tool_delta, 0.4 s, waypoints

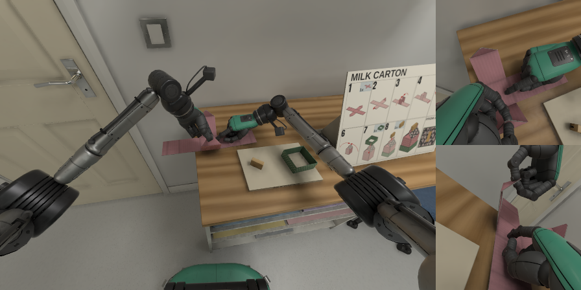R 52 461 431, -30 95 0, -95 -30 -4, 0, tips 32 78 94, 29 110 121, 5 40 64, -10 38 59, -22 37 55. L -17 368 350, 50 78 -38, 11 -49 -87, 0, tips 18 -37 106, 20 -50 108, 6 -45 62, -10 -42 56, -22 -41 51. Base. Head -2 41. Camera 450, 0 74 67, 100 0 0

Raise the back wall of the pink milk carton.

R500496507504500500500t500499501i499490503m500500500r500500500l500500500 L500501501501499501500t500503500i500498500m500501501r500500500l501501501 B500500500 E499500
